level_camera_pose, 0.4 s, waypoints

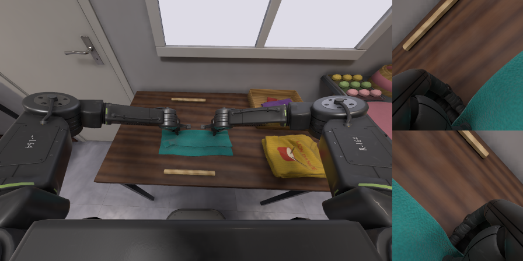R 93 563 394, 1 99 -14, 0 14 99, 12, tips 13 27 104, 17 51 105, 3 53 105, -11 51 103, -23 52 92. L -97 564 396, -1 99 -14, 0 -14 -99, 8, tips 13 -30 102, 18 -50 104, 3 -51 105, -11 -50 103, -23 -52 92. Base. Head 0 54. Camera 1338, 0 81 59, 100 0 0
R523641349501599486500514599012t500500500i500500500m500500500r500500500l500500500 L476641349499599486500486401008t500500500i500500500m500500500r500500500l500500500 B500500500 E500500

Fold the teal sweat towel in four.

R523641348501599486500514599000t501511497i499493498m500495499r500496500l500496500 L476641348499599486500486401000t501488496i499508498m500505499r500503499l500504500 E501500
